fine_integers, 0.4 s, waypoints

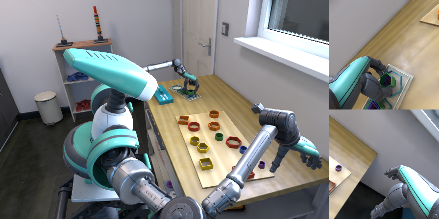R 591 -350 194, 0 0 -100, 100 -1 0, 96, tips 15 -12 123, 21 106 124, 4 106 125, -13 107 122, -28 104 102. L 610 548 45, -2 -3 -100, -97 23 1, 37, tips 15 -19 125, 24 -71 126, 6 -71 125, -10 -40 63, -22 -39 57. Base. Camera 115 -746 696, 20 84 -50, 97 -25 -5
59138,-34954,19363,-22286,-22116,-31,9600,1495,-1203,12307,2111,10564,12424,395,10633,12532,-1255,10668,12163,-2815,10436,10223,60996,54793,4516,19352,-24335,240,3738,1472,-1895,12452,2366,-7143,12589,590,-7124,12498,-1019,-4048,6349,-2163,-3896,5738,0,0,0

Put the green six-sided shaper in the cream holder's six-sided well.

59130,-34946,19372,-22284,-22121,-34,9600,1492,-1200,12307,2112,10562,12425,393,10631,12533,-1256,10666,12164,-2815,10434,10224,60990,54719,3083,19347,-24341,241,2252,1486,-2144,12426,2354,-6989,12569,590,-6980,12537,-1024,-4058,6334,-2131,-3895,5787,1,2,-2
